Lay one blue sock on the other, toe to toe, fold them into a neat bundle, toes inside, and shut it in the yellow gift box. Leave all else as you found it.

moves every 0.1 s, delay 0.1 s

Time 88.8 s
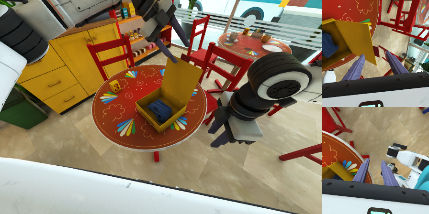C552 R548596287500600500493500400040e620534265 L523555364566575504561443555071e426521310 E509552

hold
L504504500
L508509501
L513515501
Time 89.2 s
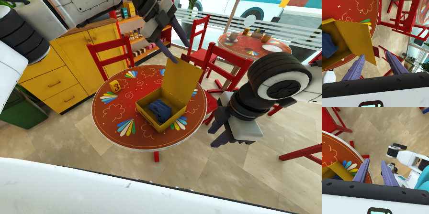C552 R548596287500600500492500400040e620534265 L525556364566575504561443555071e427522310 E509552

L515517500501500500496
L507513494502500499500
L495507487502500498492
L481500480502499497500
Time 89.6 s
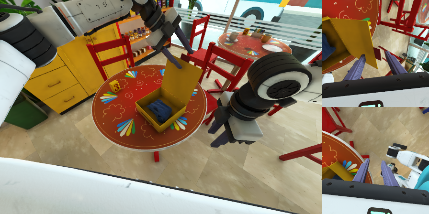C552 R548596287499600500493500400040e620534265 L527562361567574506560441553063e425524310 E509552

L472496474503500497493
L466496471503500496500
L465498470503500495494
L466504469504501495500
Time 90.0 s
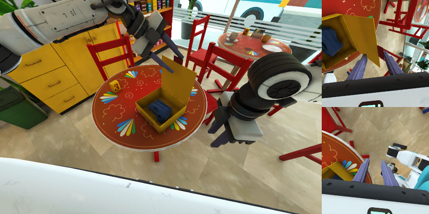C552 R548596287499600500492500400040e620534265 L516560351571570510556435551050e409525305 E509552

L467510470504501496500
L469519472503501496500
L471525474503501496500
L474531476503501496500
